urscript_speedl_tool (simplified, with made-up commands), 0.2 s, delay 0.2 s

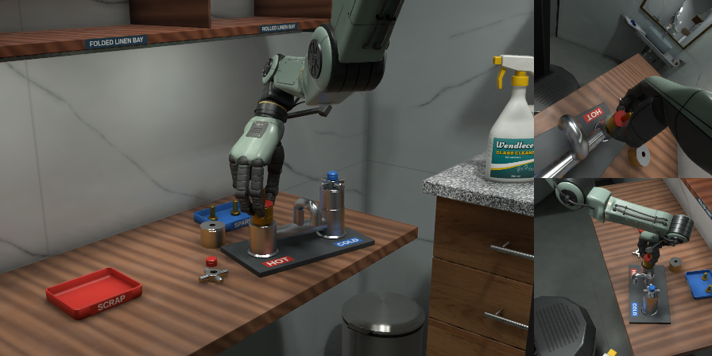R -14 404 1177, 0 100 0, -51 0 -86, 31, tips 20 30 148, 31 80 150, 10 80 150, -14 51 67. Camera 517, 0 29 96, 100 1 0

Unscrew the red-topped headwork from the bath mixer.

speedl(in_tool([0.000, 0.000, 0.000, 0.00, 0.00, 0.04]), a=5)
rq_move(181)
set_thumb([0.000, 0.000, 0.000])
set_index([0.003, 0.006, 0.001])
set_middle([-0.003, 0.006, 0.001])
set_ring([0.000, 0.000, 0.000])
